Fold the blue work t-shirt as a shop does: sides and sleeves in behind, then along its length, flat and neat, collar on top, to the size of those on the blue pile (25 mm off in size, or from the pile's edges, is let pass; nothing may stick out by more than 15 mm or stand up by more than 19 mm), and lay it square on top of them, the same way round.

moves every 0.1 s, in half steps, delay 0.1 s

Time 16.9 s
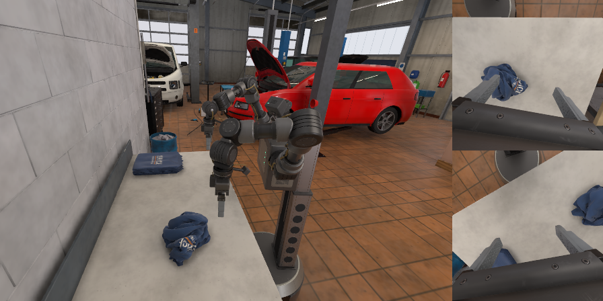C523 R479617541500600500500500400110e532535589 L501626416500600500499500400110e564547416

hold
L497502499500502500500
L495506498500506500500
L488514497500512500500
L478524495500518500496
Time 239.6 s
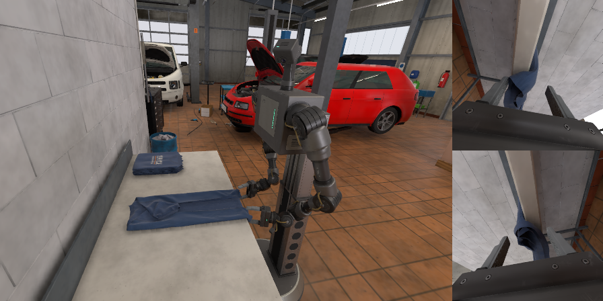C523 R527698539415500447500600500077e584640604 L536697490401500514500400500077e621639453

R500492500 L511496504
R500492500500500500493 L504494500500500500493
R500494500 L502494499
L500496500
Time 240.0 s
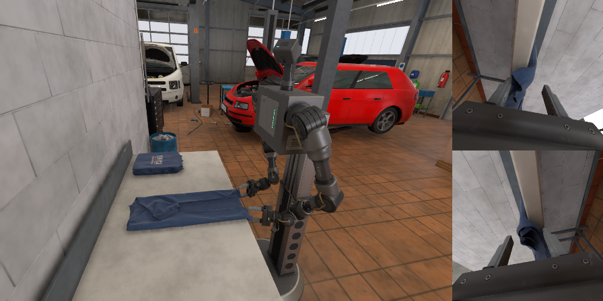C523 R527697539415500447500600500062e584640605 L538696490401500514500400500062e622639452

R500496500
R500498500
hold
L500498500
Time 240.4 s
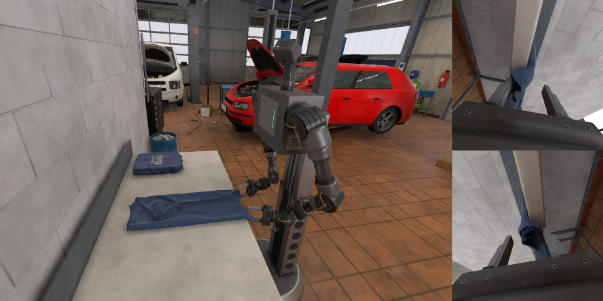C523 R527696539415500447500600500062e584640606 L538696491401500514500400500062e622639452

R500498500
hold
hold
hold
hold
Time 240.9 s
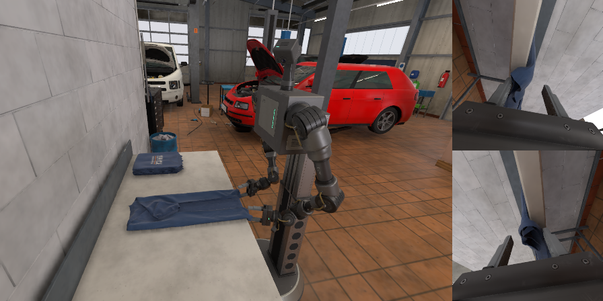C523 R527696539415500447500600500062e584640606 L538696491401500514500400500062e622638452

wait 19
R500498500500498500490 L499500498500498500490
R500498500500498500481 L497498499500498500481
L497498499
R497500499 L497500499
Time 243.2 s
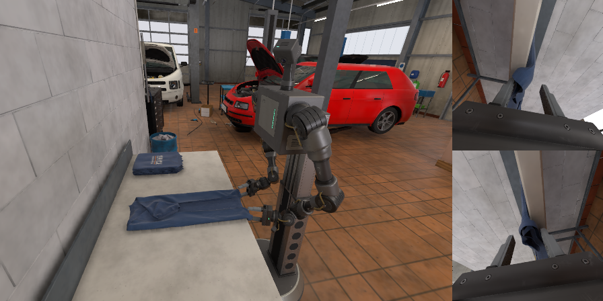C523 R527696539415500447500600500046e584640607 L537696490401500513500400500045e623638452

hold
R499500498500500500491 L500500500500500500491
R500500500 L498500501
R498502501499500498490 L498502501500500500492
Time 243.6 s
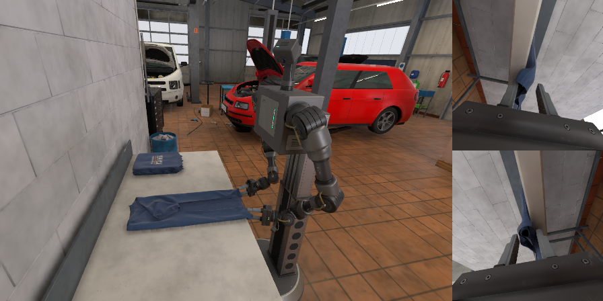C523 R527696539415500447500600500034e583640607 L537696490401500513500400500034e622639452

R498502501500500500490
R498504501500500500493 L499504498500500500490
R500504500 L499504498500500500490
R500506500500500500490 L500506500500500500496
